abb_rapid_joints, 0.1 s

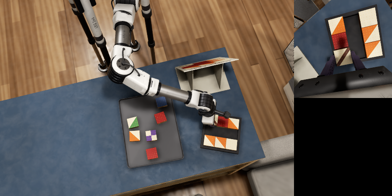R joints 43 98 -111 90 -80 53 -1, 838 35 54, 19 20 -96, 70 -72 -1, 49. Torso joints 669. Base. Camera 1032 -360 1433, -32 14 -94, 58 81 -7
MoveAbsJ [42.8,98.4,-110.8,89.5,-79.8,53.2,-1.2], vmax, fine, tool0;
g_MoveTo 48.7;
Set_torso [668.8];
Set_base [0.0,0.0,0.0];

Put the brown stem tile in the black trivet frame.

MoveAbsJ [42.6,98.3,-111.3,89.6,-80.6,52.7,-0.7], vmax, fine, tool0;
g_MoveTo 37.7;
